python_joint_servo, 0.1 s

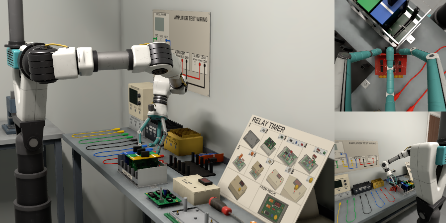R joints 95 18 -119 77 -74 89 132, 471 -95 55, -31 -29 -91, -24 95 -22, 49, tips 0 -32 199, 26 16 199, 27 -16 165. Torso joints 422. Base. Camera -434 -2036 676, 44 87 -21, 89 -45 0
arm.servo_j([1.659, 0.315, -2.081, 1.337, -1.285, 1.548, 2.304])
arm.gripper.move(0.049)
arm.move_thumb(0.000, -0.032, 0.199)
arm.move_index(0.026, 0.016, 0.199)
arm.move_middle(0.027, -0.016, 0.165)
torso.move(0.422)
base.move(0.000, 0.000, 0.000)

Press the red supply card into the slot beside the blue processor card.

arm.servo_j([1.658, 0.317, -2.082, 1.339, -1.287, 1.544, 2.304])
arm.move_thumb(0.000, -0.031, 0.199)
